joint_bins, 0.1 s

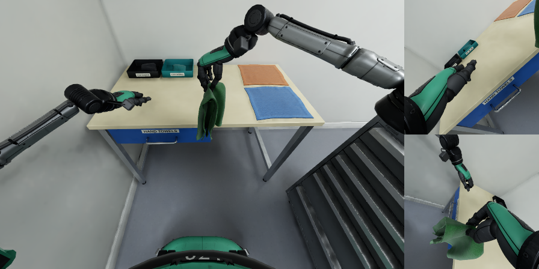R joints 94 32 -80 79 104 -61 -26, 568 -18 1055, 2 6 -100, 34 94 7, 3, tips 13 34 125, 21 51 126, 5 52 127, -12 47 122, -28 49 109. L joints 39 59 -38 107 43 -52 30, 577 268 934, 22 -2 -98, -96 17 -22, 0, tips 64 -96 79, 23 -80 105, 5 -84 111, -13 -79 106, -31 -69 91. Torso joints 276. Base. Head 0 44. Camera 121 0 1327, 65 0 -76, 0 -100 0

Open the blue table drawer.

128 128 128 128 128 128 128 1 128 128 128 128 128 128 128 128 128 128 128 128 128 128 128 117 130 130 133 113 137 141 0 128 128 128 128 128 128 128 128 128 128 128 128 128 128 128 128 128 128 128 128 128
